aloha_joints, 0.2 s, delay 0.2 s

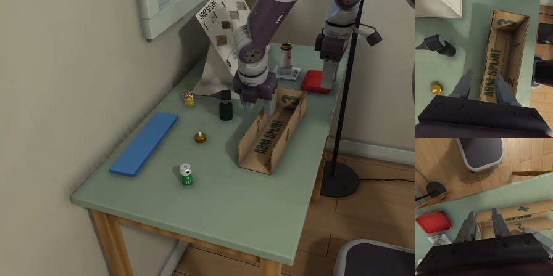R joints -20 34 -9 142 -2 10 28, 336 -88 138, 5 1 -100, 11 99 2, 36. L joints -10 49 7 93 43 34 58, 494 23 95, 0 -38 -92, -99 10 -4, 50. Torso joints 712. Base. Camera 282 863 620, 32 -75 -58, -93 -35 -6
[-0.183, 0.858, 0.131, 1.618, 0.745, 0.592, 1.007, 0.53, -0.356, 0.589, -0.162, 2.484, -0.032, 0.180, 0.494, 0.38, 0.712, 0.000, 0.000, 0.000]

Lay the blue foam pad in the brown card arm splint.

[-0.125, 0.777, 0.136, 1.645, 0.678, 0.654, 0.734, 0.70, -0.366, 0.586, -0.165, 2.478, -0.127, 0.203, 0.596, 0.38, 0.712, 0.000, 0.000, 0.000]
